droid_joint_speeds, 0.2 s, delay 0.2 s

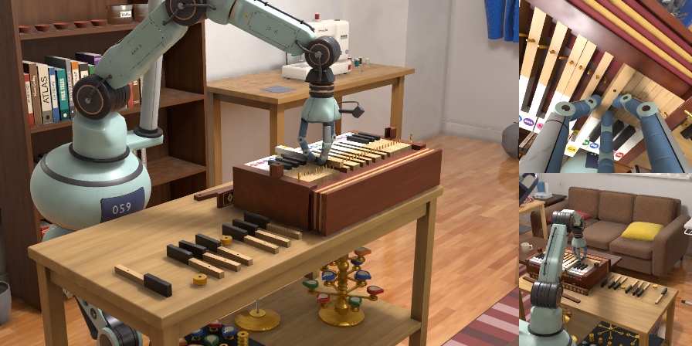R joints -24 33 71 -5 66 115, 528 232 133, -1 -1 -100, 0 -100 1, 16, tips 0 -15 148, 14 10 148, -13 10 148. Torso joints 162. Base. Camera 1543 -1056 602, -66 69 -30, 73 69 -1

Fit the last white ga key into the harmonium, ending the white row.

[0.00, 0.01, 0.02, 0.00, -0.03, 0.00, 0.99, 0.000, 0.000, 0.000, 0.000, 0.000, 0.000, 0.000, 0.000, 0.000, 0.000, 0.000, 0.000, 0.00]
